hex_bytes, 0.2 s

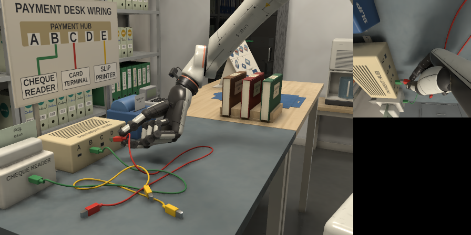R -132 280 854, -90 15 -41, 20 98 -8, 0, tips 22 65 176, 21 92 178, 10 64 89, -14 61 79, -31 60 72. Base. Camera 1223, 0 27 96, 100 0 0

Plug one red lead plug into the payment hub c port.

88089385D8218478A6FEE800800800800800800800800800800800800800800800800800800
